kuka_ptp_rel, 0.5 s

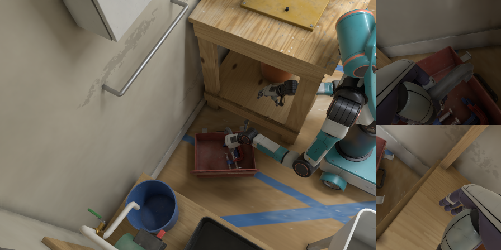R joints 22 1 -33 106 -22 -70 34, 520 -1 295, 0 0 -100, 100 0 0, 93, tips 15 -10 122, 21 103 119, 4 105 123, -13 105 119, -28 101 98. L joints 27 24 -12 85 9 -49 55, 596 286 212, 5 -27 -96, -84 -54 10, 0, tips 15 -51 118, 23 -55 121, 5 -39 118, -8 -29 63, -18 -31 57. Torso joints 12. Camera 235 950 2009, 32 -31 -89, -85 -52 -12

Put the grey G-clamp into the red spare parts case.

L: PTP_REL {A1 3.25, A2 -4.94, A3 -2.08, A4 -19.29, A5 -3.16, A6 13.81, A7 -1.90}
L: SET_index({index_x -0.2, index_y 1.1, index_z -1.0})
